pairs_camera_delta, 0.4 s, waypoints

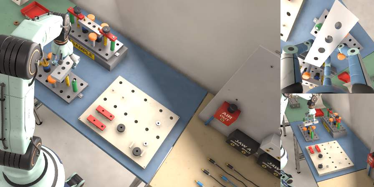R -356 -147 1149, -15 51 85, -89 -44 10, 47, tips 0 -47 147, 16 15 144, -22 14 144. Base. Camera 1149, 16 -49 -86

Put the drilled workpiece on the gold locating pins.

position x=-52 y=-23 z=-1 rotation rx=+6.1 ry=-20.1 rz=-35.1 grip=-15 thumb thumb_x=+0 thumb_y=+31 thumb_z=-9 index index_x=-1 index_y=-21 index_z=-6 middle middle_x=-2 middle_y=-16 middle_z=-3 | base forward=+0 left=+0 turn_left=+0.0
